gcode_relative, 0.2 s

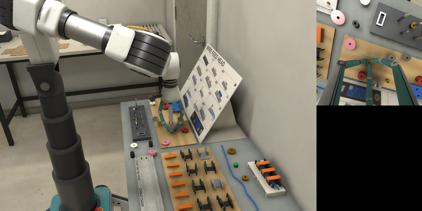R 454 -70 18, 0 0 -100, 21 98 0, 11, tips 0 -12 200, 10 6 200, -10 6 200. Camera 279 -1098 715, 11 87 -49, 99 -15 -5

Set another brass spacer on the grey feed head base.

G91 G1 X0.0 Y0.0 Z0.0 A0.0 B0.0 C0.0 S0.0
M100 (thumb) 0.0 8.5 -3.6
M100 (index) -9.8 -6.4 -5.4
M100 (middle) 9.7 -6.2 -5.4
